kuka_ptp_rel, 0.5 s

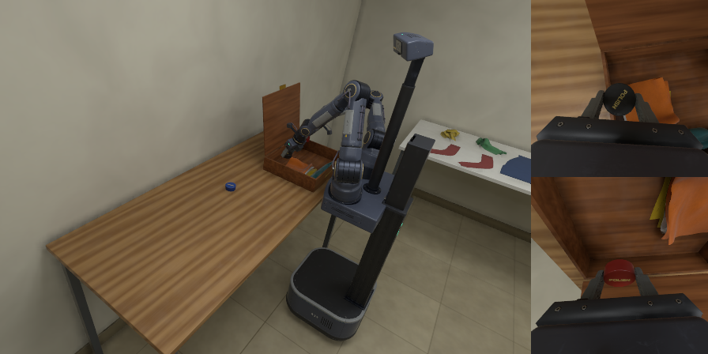R joints 57 53 78 122 -99 65 -116, 478 -225 149, 47 1 -88, -2 100 0, 54. L joints -67 46 -51 119 -135 -14 -29, 455 36 151, 44 -10 -89, -23 -97 0, 54. Torso joints 591. Base. Camera -248 1440 1006, 42 -72 -55, -82 -56 11

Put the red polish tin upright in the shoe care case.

R: PTP_REL {A1 -1.85, A2 6.47, A3 -7.29, A4 -3.97, A5 -8.00, A6 -2.53, A7 0.09}
R: GRIP(49.9)
L: PTP_REL {A1 0.07, A2 0.03, A3 0.10, A4 0.01, A5 0.03, A6 0.08, A7 -0.02}
L: GRIP(49.5)
